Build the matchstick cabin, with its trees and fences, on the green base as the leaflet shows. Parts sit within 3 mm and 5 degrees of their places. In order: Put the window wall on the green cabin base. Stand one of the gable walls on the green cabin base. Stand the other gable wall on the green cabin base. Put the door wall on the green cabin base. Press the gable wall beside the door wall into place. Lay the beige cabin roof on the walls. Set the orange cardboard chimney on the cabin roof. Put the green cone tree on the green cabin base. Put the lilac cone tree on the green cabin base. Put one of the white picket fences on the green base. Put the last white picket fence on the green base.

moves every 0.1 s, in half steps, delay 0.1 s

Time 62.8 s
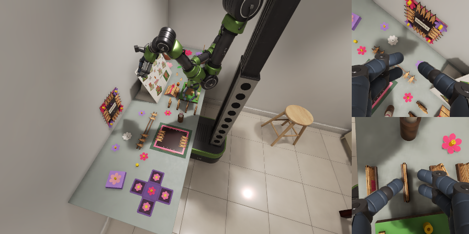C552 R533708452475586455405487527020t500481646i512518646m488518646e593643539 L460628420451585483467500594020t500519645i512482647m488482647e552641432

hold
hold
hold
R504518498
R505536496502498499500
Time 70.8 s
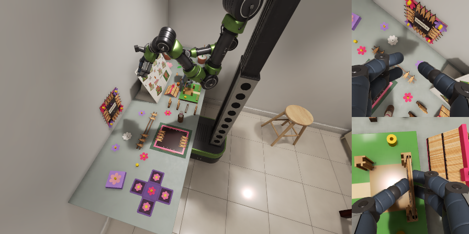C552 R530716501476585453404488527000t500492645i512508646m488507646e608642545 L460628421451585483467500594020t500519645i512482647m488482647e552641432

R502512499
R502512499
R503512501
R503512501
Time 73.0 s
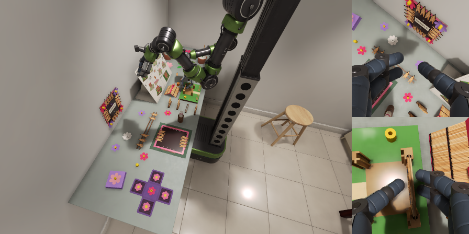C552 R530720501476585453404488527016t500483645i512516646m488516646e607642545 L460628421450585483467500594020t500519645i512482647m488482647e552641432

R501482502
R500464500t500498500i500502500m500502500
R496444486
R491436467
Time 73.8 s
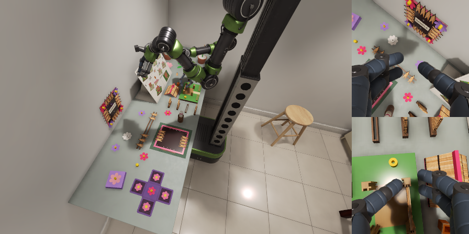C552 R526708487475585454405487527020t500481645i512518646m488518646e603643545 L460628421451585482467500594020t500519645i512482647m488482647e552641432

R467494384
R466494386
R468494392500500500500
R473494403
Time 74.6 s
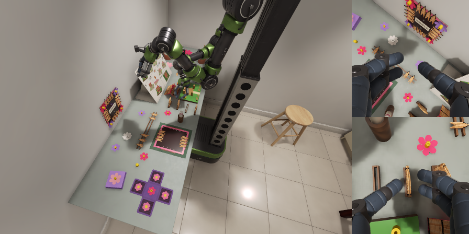C552 R516707456476586455404487526020t500481645i512518646m488518646e584641533 L460628420451585483467500594020t500519645i512482647m488482647e552641432

hold
hold
R503500503
hold
hold
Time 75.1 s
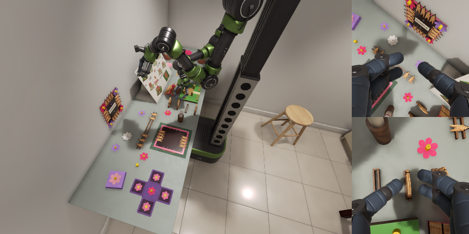C552 R516707456476586455404487526020t500481645i512518646m488518646e583641533 L460628420451585483467500594020t500519645i512482647m488482647e552641432

R502500504
hold
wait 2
R503516501
R503536501
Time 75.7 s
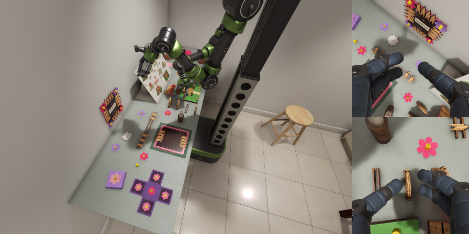C552 R516707456476586455404487526020t500481645i512518646m488518646e583641533 L460628420451585483467500594020t500519645i512482647m488482647e552641432

R503558501
R503566501
R503556501
R503538501
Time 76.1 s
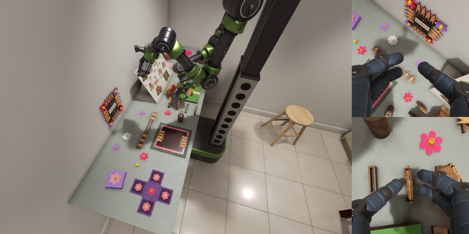C552 R516717456476586455404487526020t500481645i512518646m488518646e581641532 L460628420451585483467500594020t500519645i512482647m488482647e552641432

R503520501
R503510501
hold
hold
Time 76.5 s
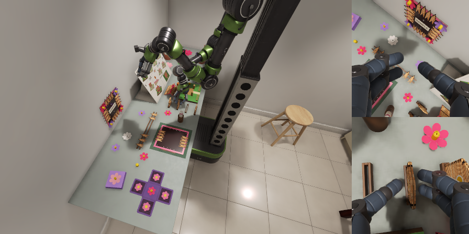C552 R516721456476586455404487526020t500481645i512518646m488518646e580640531 L460628420451585483467500594020t500519645i512482647m488482647e552641432

hold
Rt500504500i500495500m500496500
hold
Ri500495500m500496500
Rt500504500i500495500m500496500
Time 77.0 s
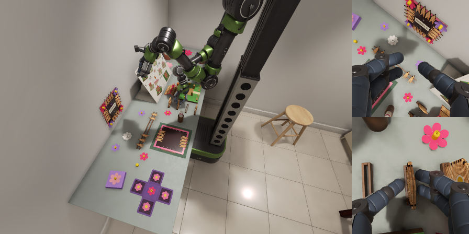C552 R516721456476586455404487526013t500484645i512514647m488515646e580640531 L460628420451585483467500594020t500519645i512482647m488482647e552641432

Ri500495500m500496500
Rt500504500i500495500m500496500
Rt500504500i500495500m500496500
Ri500495500m500496500
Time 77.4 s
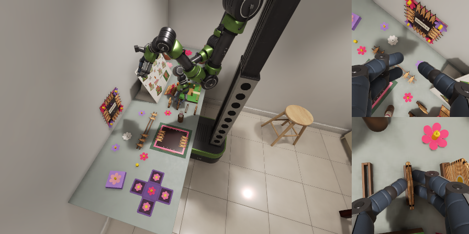C552 R516721456476586455404487526004t500488645i512509647m488510646e580640531 L460628420451585483467500594020t500519645i512482647m488482647e552641432

Rt500499500i500500499m500496500
Ri500500499m500496500
Rt500505498i500494498m500497499
Rt500517492i500485494m500490495
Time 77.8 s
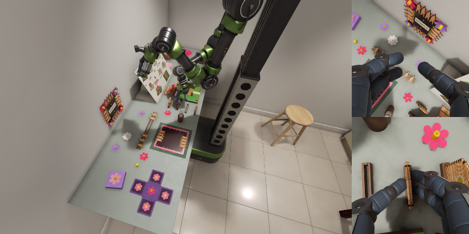C552 R516721456476586455404487526003t500488645i512508646m488507647e580640531 L460628420451585483467500594020t500519645i512482647m488482647e552641432

Rt500527485i500479489m500482490
Rt500528483i500477487m500480488
R503496501m500480489
R503492501t500526484
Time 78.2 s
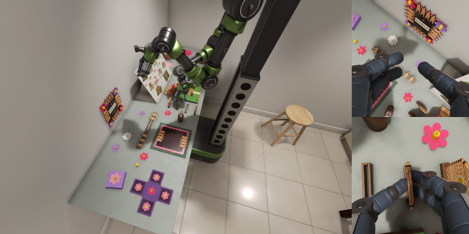C552 R516721456476586455404487527000t500491644i512506646m488506646e580640531 L460628420451585483467500594020t500519645i512482647m488482647e552641432

R503484503
R503476503t500526485
R505466502
R508454499
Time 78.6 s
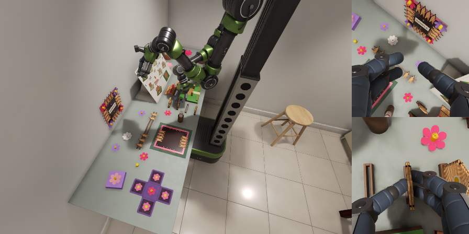C552 R516717456476586455404487526000t500491644i512506646m488506646e581641532 L460628420451585483467500594020t500519645i512482647m488482647e552641432

R518448497
R534448492
R542458491
R539470490
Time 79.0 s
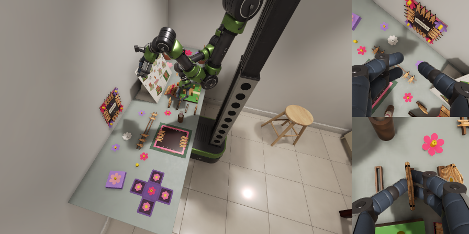C552 R520709455476586455404487526000t500491644i512506646m488506646e586642534 L460628420451585483467500594020t500519645i512482647m488482647e552641432

R528482495
R516492498
hold
hold
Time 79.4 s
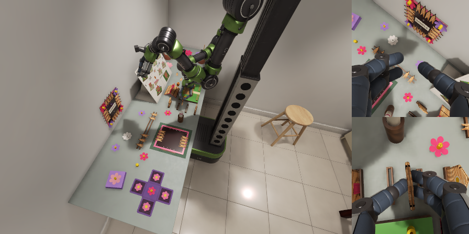C552 R524707454476586455404487526000t500491644i512506646m488506646e588642536 L460628420451585483467500594020t500519645i512482647m488482647e552641432

hold
Ri500476487
hold
hold
R502498499
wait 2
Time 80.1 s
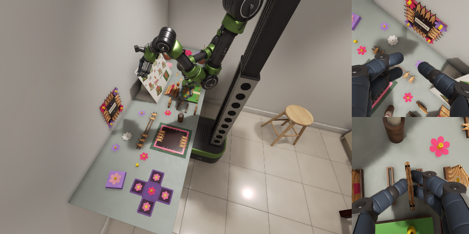C552 R524707454476586455404487526000t500491644i512506646m488506646e588642535 L460628420451585483467500594020t500519645i512482647m488482647e552641432

R504498505500506500500
R507496512500514500500
R510496520500526500500
R513494525500534500500
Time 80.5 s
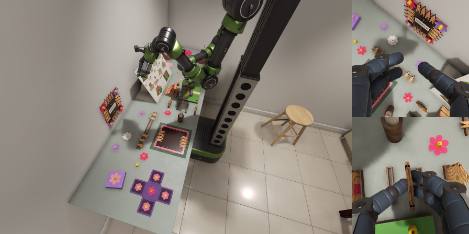C552 R524707455473586457406487533000t500491644i512506646m488506646e590642537 L460628420451585483467500594020t500519645i512482647m488482647e552641432

R515494531498540501500
R516492532498544501500
R518494534498546501500
R518494534500546500500
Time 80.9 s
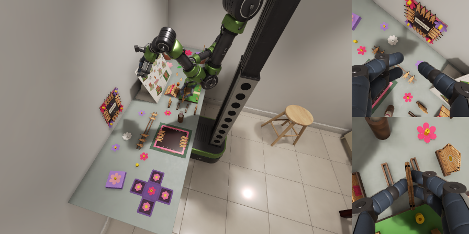C552 R526706461463586464417488555000t500491644i512506646m488506646e599643544 L460628421451585483467500594020t500519645i512482647m488482647e552641432

R516494534499546498500t500525486i500476486
R516492532497548499500
R516492532498548501500
R516494532498548501500
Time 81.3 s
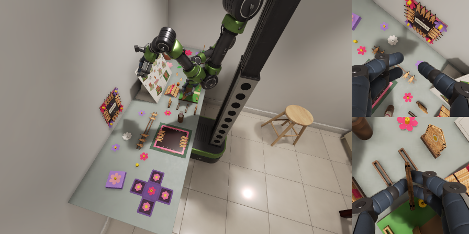C552 R528705466455586475436489576000t500490644i512506646m488506646e606642550 L460628420451585483467500594020t500519645i512482647m488482647e552641432

R516494534500546500500
R516494534500546500500
R516494532498546501500
R514494533498548501500
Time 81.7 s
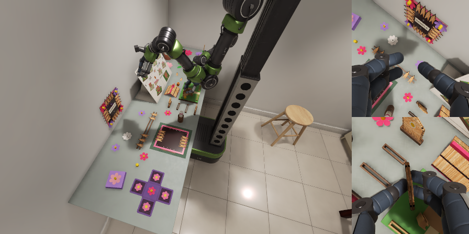C552 R530704472451586488459489590000t500490644i512506646m488506646e611641556 L460628421451585483467500594020t500519645i512482647m488482647e552641432

R516494532498548501500
R516494532498548501500
R516494532498546501500
R515492531498546501500
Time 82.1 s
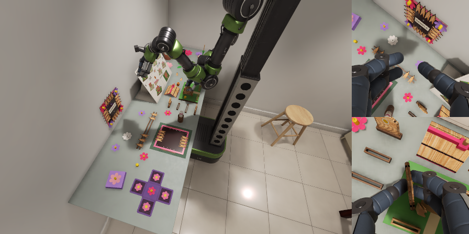C552 R533703478449586501486490598000t500490644i512506646m488506646e612640561 L460628421451585483467500594020t500519645i512482647m488482647e552641432

R514494533500548500500
R514494533500548500500
R512494530498544501500
R513494527498540501500
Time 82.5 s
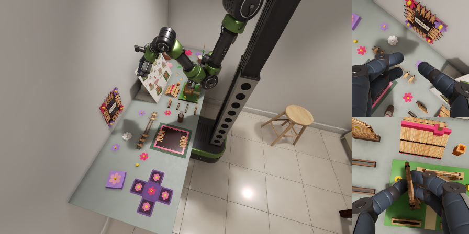C552 R535702484451586515513490599000t500490644i512506646m488506646e612640564 L460628421451585483467500594020t500519645i512482647m488482647e552641432

R511494521498532501500
R509496516501524502500
R506498508501514502500i500475485
R504500505
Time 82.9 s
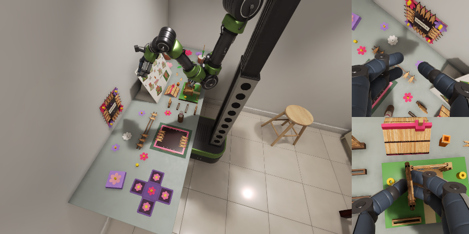C552 R536702487453586522528491596000t500490644i512506646m488506646e611639565 L460628421451585483467500594020t500519645i512482647m488482647e552641432

hold
hold
R503504501499502498500
R503510501
R503518501
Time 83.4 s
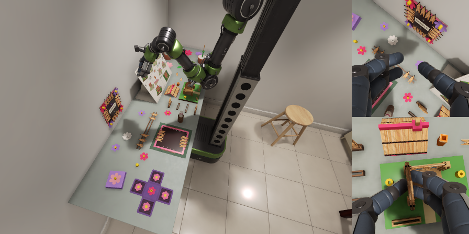C552 R536702487454586523529491595000t500490644i512506646m488506646e611639564 L460628421451585483467500594020t500519645i512482647m488482647e552641432

R503520501
R502514499
R502508499
hold
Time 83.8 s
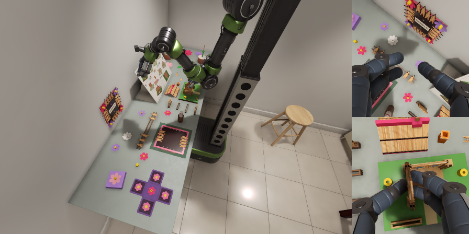C552 R536705488455586523530491595000t500490644i512506646m488506646e611640564 L460628421451585483467500594020t500519645i512482647m488482647e552641432

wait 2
R503500501
R503504501499500503500t500524487m500480489
R503508501
R504510500
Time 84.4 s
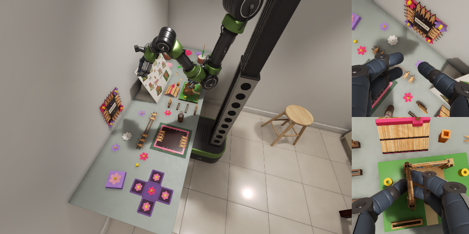C552 R536706487454586522530491595000t500490644i512506646m488506646e611640564 L460628421451585483467500594020t500519645i512482647m488482647e552641432

R504510500
R503510501
R502510499
R502510499
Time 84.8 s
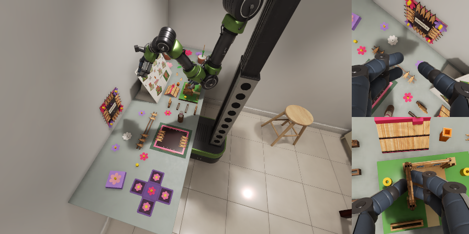C552 R536708488454586522530491595000t500490644i512506646m488506646e610640564 L460628421451585483467500594020t500519645i512482647m488482647e552641432

R502510499
R503512501
R503514501
R503514501
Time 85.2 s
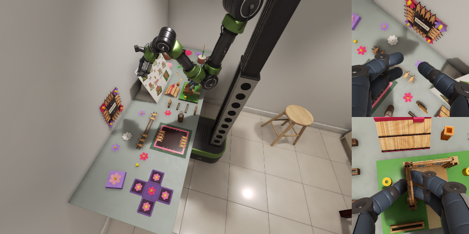C552 R536710487454586522530491595000t500490644i512506646m488506646e610640564 L460628421451585483467500594020t500519645i512482647m488482647e552641432

R502512499
R503512501
R503514501
R503514501
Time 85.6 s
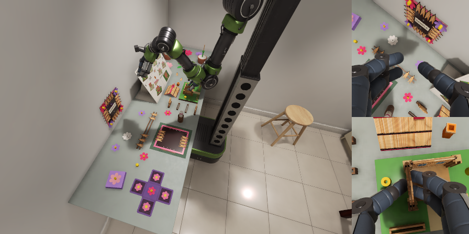C552 R536712487454586522530491595000t500490644i512506646m488506646e610640563 L460628421451585483467500594020t500519645i512482647m488482647e552641432

R503514501
R503512501
R503514501
R502512499
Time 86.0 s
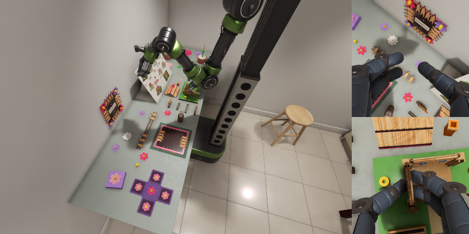C552 R536715487454586522530491595000t500490644i512506646m488506646e610640563 L460628421451585483467500594020t500519645i512482647m488482647e552641432

R502512499
R503510501
R503508501i500474484
R503506501
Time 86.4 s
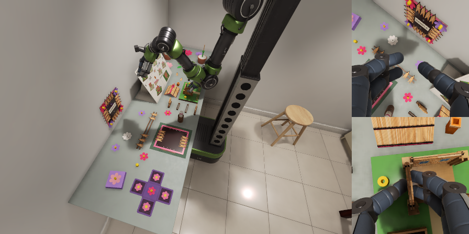C552 R536717487454586522530491595000t500490644i512506646m488506646e609640562 L460628421451585483467500594020t500519645i512482647m488482647e552641432

R502504499
hold
hold
R503502501
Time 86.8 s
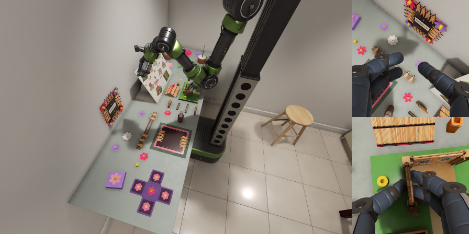C552 R536717487454586522530491595000t500490644i512506646m488506646e609640562 L460628421451585483467500594020t500519645i512482647m488482647e552641432

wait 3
Rt500518491i500480489m500484492
Rt500506498i500493497m500494498
Rt500499500i500501500m500501500
Rt500498500i500502500m500502500
Rt500497500i500503500m500503500
Rt500497500i500504500m500504500
Rt500494500i500508500m500507500
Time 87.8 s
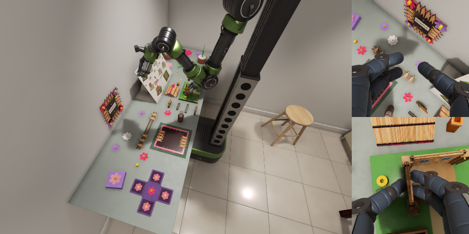C552 R536718487454586522530491595005t500487645i512509646m488509646e609640562 L460628421451585483467500594020t500519645i512482647m488482647e552641432

Rt500496500
Rt500498501
Rm500503501
R502494499
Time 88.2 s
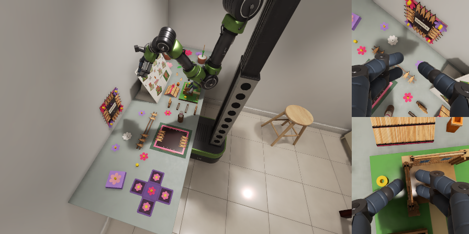C552 R536718487454586522530491595016t500482645i512516646m488515646e609640562 L460628421451585483467500594020t500519645i512482647m488482647e552641432

R503478501
R503458501t500498500i500502500m500502500
R499432498500496500500
R494418496500490500500
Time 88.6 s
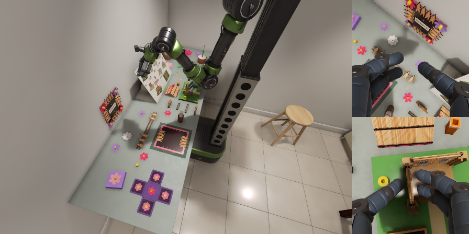C552 R536713487454586522530491595018t500482646i512517646m488517647e610640563 L460628421451585483467500594020t500519645i512482647m488482647e552641432

R484432487500478500500
R474462480500466500500
R467488477500456500500
R463498474502454499500
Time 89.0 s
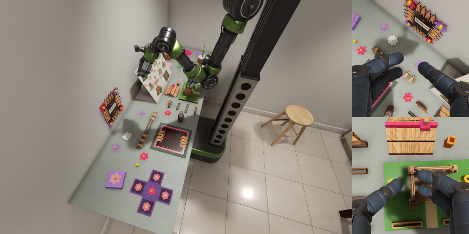C552 R533703485452586516516491598020t500481646i512518646m488518647e612640563 L460628421451585483467500594020t500519645i512482647m488482647e552641432

R463502474503452501500
R463502474501452502500
R463504474501452502500
R463502474500452500500
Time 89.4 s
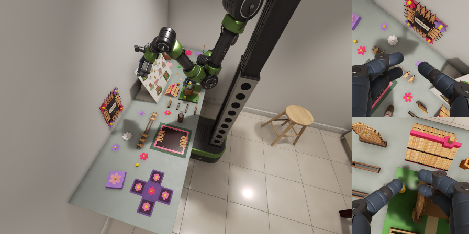C552 R526704480449586503489490599020t500481646i512518646m488518647e612641557 L460628421451585483467500594020t500519645i512482647m488482647e552641432

R465504473500450500500
R463502474500450500500
R463504474501452502500
R463502474501452502500
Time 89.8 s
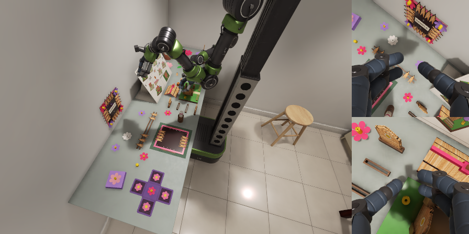C552 R520705476450586488461490592020t500481646i512518646m488518647e607642550 L460628421451585483467500594020t500519645i512482647m488482647e552641432

R463502474501452502500
R464502476502452499500
R464504476502452499500
R462504477502452499500
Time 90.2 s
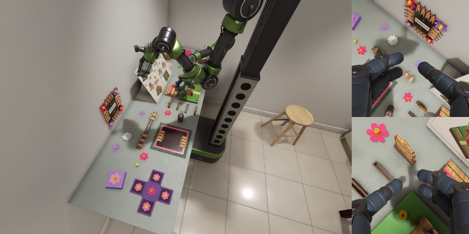C552 R513705471455586476437489577020t500481646i512518646m488518647e598643543 L460628421451585483467500594020t500519645i512482647m488482647e552641432

R461504475501452502500
R461502475501452502500
R461502475501452502500
R463502474502454499500
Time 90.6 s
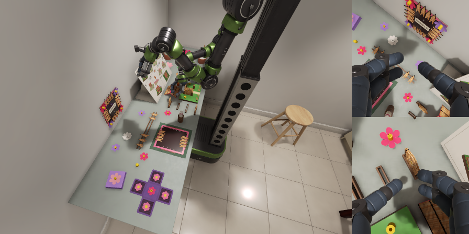C552 R507706466463586464418488556020t500481646i512518646m488518647e586642536 L460628420451585483467500594020t500519645i512482647m488482647e552641432

R466502475502456499500
R469502478500460500500
R476500484501468502500
R483500490501476502500
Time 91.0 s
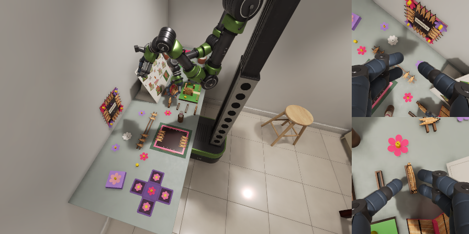C552 R501707462473586456407488533020t500481646i512518646m488518647e573639530 L460628420451585483467500594020t500519645i512482647m488482647e552641432

hold
hold
hold
R502498499
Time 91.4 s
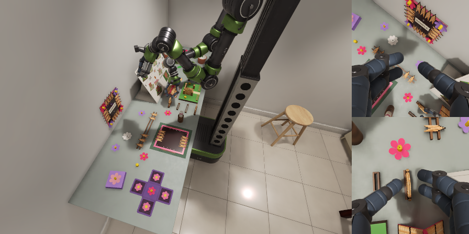C552 R499707461476586455404487526020t500481646i512518646m488518647e571638529 L460628420451585483467500594020t500519645i512482647m488482647e552641432

hold
hold
hold
R503516501
R503536503
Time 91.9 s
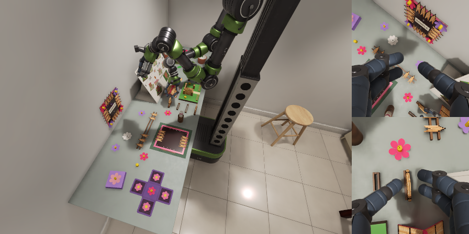C552 R499707460476586455404487526020t500481646i512518646m488518647e570638529 L460628420451585483467500594020t500519645i512482647m488482647e552641432

R503558503
R502566504
R503556501
R503538501
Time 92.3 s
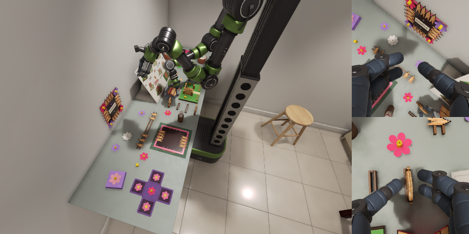C552 R499717461476586455404487526020t500481646i512518646m488518647e567636527 L460628420451585483467500594020t500519645i512482647m488482647e552641432

R503520501
R503512501
hold
hold
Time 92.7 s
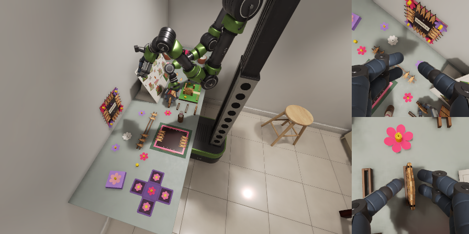C552 R499721460476586455404487526020t500481646i512518646m488518647e566636526 L460628420451585483467500594020t500519645i512482647m488482647e552641432

hold
Rt500504500i500497500m500495500
Rt500505500i500496500
Rt500505500i500496500m500495500
Rt500505500i500496500m500494500
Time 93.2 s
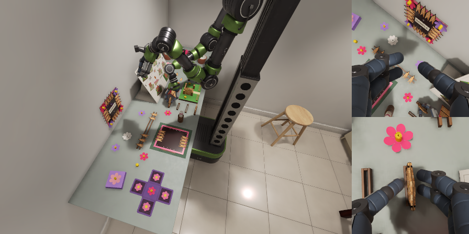C552 R499721460476586455404487526013t500484646i512515646m488514647e566636526 L460628420451585483467500594020t500519645i512482647m488482647e552641432

Rt500505500i500496500m500495500
Rt500505500i500496500m500494500
Rt500505500i500496500m500494500
Rt500501500i500496500
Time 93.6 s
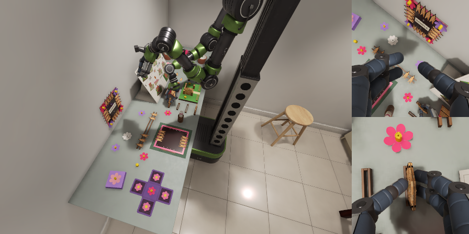C552 R499721460476586455404487526003t500490646i512511646m488509647e566636526 L460628420451585483467500594020t500519645i512482647m488482647e552641432

Rt500502499i500499500m500498499
Rt500513494i500492497m500490495
Rt500523487i500484492m500482490
Rt500529481i500478488m500476486
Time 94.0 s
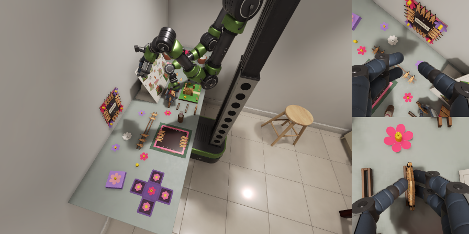C552 R499721460476586455404487526000t500491645i512510646m488507647e566636526 L460628420451585483467500594020t500519645i512482647m488482647e552641432

Rt500527483
R503492501
R503488503
R503478503
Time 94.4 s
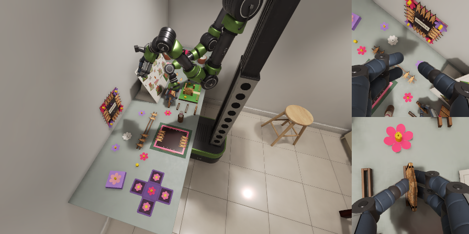C552 R499721460476586455404487526000t500493644i512509646m488507647e566636527 L460628420451585483467500594020t500519645i512482647m488482647e552641432

R503472503
R506460500
R513452499
R526448494
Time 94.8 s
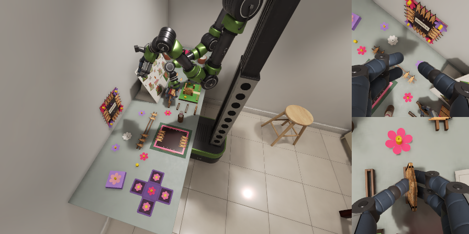C552 R499716460476586455404487526000t500493644i512509646m488507647e569637528 L460628420451585483467500594020t500519645i512482647m488482647e552641432

R540452492
R542464491
R536476492
R522486495
